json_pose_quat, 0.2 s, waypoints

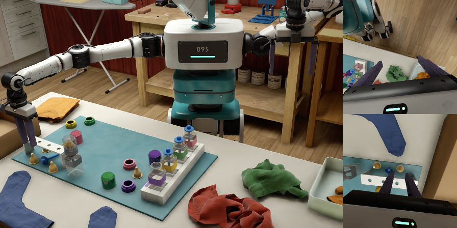R 467 -665 106, 0 1 -100, -44 -90 -1, 39. L 288 333 331, 0 0 -100, 0 100 0, 128. Base. Camera 1699 81 916, -87 -13 -48, -12 99 -5
{"right": {"position": [0.467, -0.665, 0.106], "rotation": [0.004, -0.974, 0.226, 0.003], "gripper": 0.039}, "left": {"position": [0.288, 0.333, 0.331], "rotation": [0.000, 0.000, 1.000, 0.000], "gripper": 0.128}, "base": [0.000, 0.000, 0.000]}

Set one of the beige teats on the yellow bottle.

{"right": {"position": [0.469, -0.666, 0.106], "rotation": [0.000, -0.974, 0.227, 0.000]}}
